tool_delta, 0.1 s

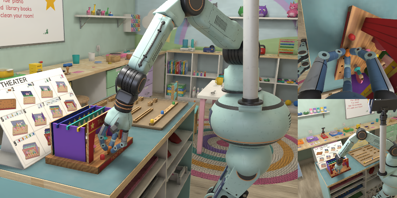R -123 424 976, -29 95 11, -77 -30 57, 12, tips 0 -14 146, 13 8 146, -11 7 146. Base. Camera 476, 1 25 97, 100 -2 0

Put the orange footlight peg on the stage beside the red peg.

R500499503500500500488t500504498i494496497m503499499 B500500500
